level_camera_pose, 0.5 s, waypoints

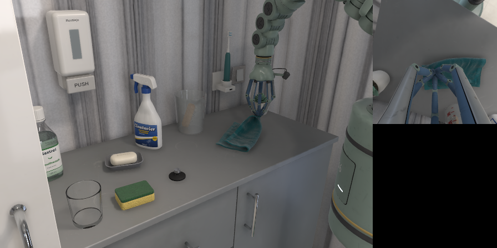R 289 446 1174, 1 100 0, -99 1 -12, 2, tips 0 -5 191, 7 -2 191, 4 6 189, -5 7 191, -8 -2 191. Camera 535, 0 39 92, 100 0 0
R572612544501600500401501488002t500500500i500500500m500500500r500500500l500500500

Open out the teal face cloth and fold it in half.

R562623553501600499401501512069t500540475i449517463m471460466r531457465l551517463
